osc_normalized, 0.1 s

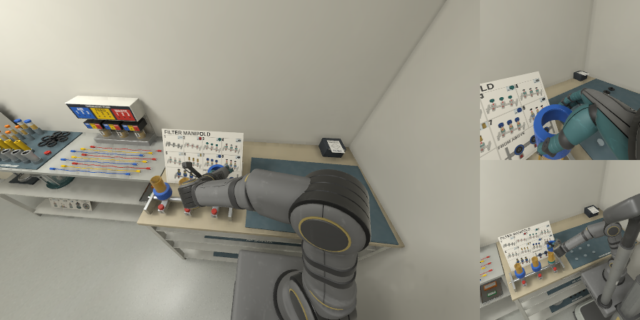R 402 301 1063, 59 38 -71, 54 -84 0, 66, tips 13 0 105, 18 78 105, 4 79 105. Base. Camera 19 169 1551, 68 8 -73, 11 -99 0

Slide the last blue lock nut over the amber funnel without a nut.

[-0.006, 0.016, -0.022, 0.001, 0.001, 0.004, -0.29, 0.000, 0.000, 0.000, 0.000, 0.000, 0.000, 0.000, 0.000, 0.000, 0.000, 0.000, 0.000]
